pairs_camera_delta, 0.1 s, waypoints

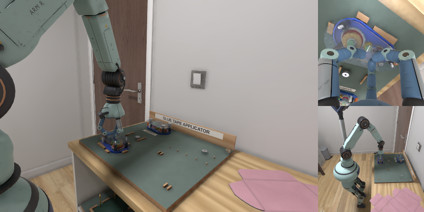R -201 130 730, -8 98 20, -71 -19 68, 10, tips 0 -19 132, 8 6 130, -7 6 131. Base. Camera 357, 4 -97 -23

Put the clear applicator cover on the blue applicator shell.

position x=+0 y=+0 z=+0 rotation rx=+0.0 ry=-0.1 rz=-0.3 grip=-10 thumb thumb_x=+0 thumb_y=+2 thumb_z=-2 index index_x=-1 index_y=-1 index_z=+0 middle middle_x=+0 middle_y=-2 middle_z=-1 | base forward=+0 left=-1 turn_left=+0.0
